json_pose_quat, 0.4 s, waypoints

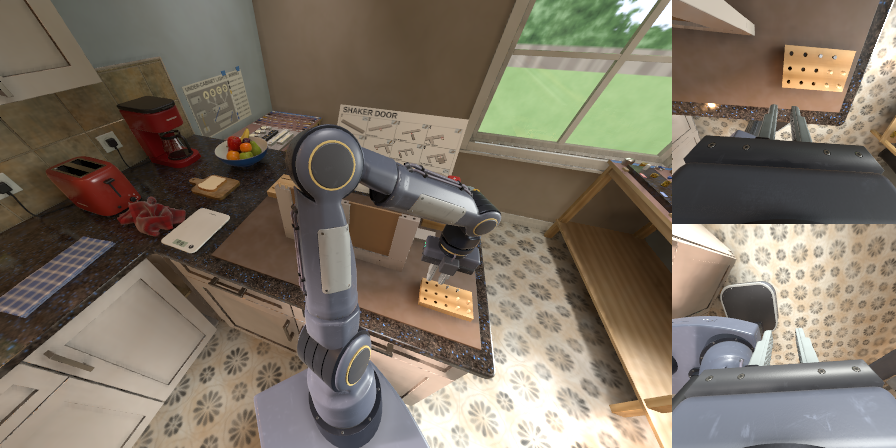R 201 -331 1126, -1 0 -100, 0 -100 0, 32. L 375 253 1083, -1 0 -100, 70 -72 -1, 18. Base. Head 65 45. Camera 5 74 1594, 30 64 -70, 91 -42 0
{"right": {"position": [0.201, -0.331, 1.126], "rotation": [0.002, -1.000, 0.000, 0.003], "gripper": 0.032}, "left": {"position": [0.375, 0.253, 1.083], "rotation": [0.001, -0.927, -0.375, 0.005], "gripper": 0.018}, "base": [0.000, 0.000, 0.000], "head": [1.138, 0.781]}

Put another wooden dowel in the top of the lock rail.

{"right": {"position": [0.202, -0.331, 1.125], "rotation": [0.002, -1.000, 0.000, 0.004], "gripper": 0.031}, "left": {"position": [0.474, 0.211, 1.000], "rotation": [-0.004, -0.925, -0.379, -0.001]}, "base": [0.000, 0.000, 0.001], "head": [1.136, 0.781]}
